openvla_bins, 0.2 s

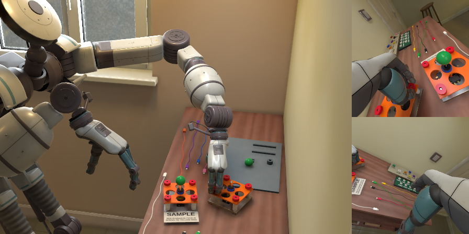R -177 161 1322, -1 89 45, 92 19 -35, 119, tips 21 -14 152, 30 130 154, 6 130 155. L 136 250 1701, -1 90 44, -6 -44 90, 12, tips 20 -41 152, 33 -74 155, 9 -72 154. Base. Camera 1059, 1 -89 -45

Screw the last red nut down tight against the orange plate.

128 128 128 128 128 128 255 128 128 128 128 128 128 128 128 128 128 128 128 128 128 128 9 130 146 135 130 116 132 128 123 130 128 128 128
